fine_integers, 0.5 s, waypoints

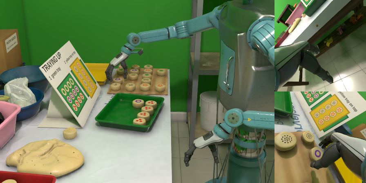R 608 -362 827, 0 0 -100, 93 38 0, 66, tips 15 6 124, 21 87 125, 4 88 125. L 275 240 695, 0 0 -100, -100 0 0, 96, tips 15 12 123, 21 -106 124, 4 -106 125. Base. Camera 560 1309 1449, -3 -92 -39, -100 4 -1
60758,-36192,82667,-17531,-26053,52,6628,1494,613,12447,2103,8726,12516,362,8757,12549,27499,24017,69544,-22214,22211,7,9600,1518,1196,12311,2121,-10563,12425,412,-10617,12530,0,0,0

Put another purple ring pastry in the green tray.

60831,-36167,80975,-17554,-26054,37,6831,1496,501,12444,2100,8866,12512,365,8859,12549,27509,24016,69538,-22215,22211,12,9600,1517,1196,12311,2121,-10563,12425,412,-10616,12531,17,4,-3
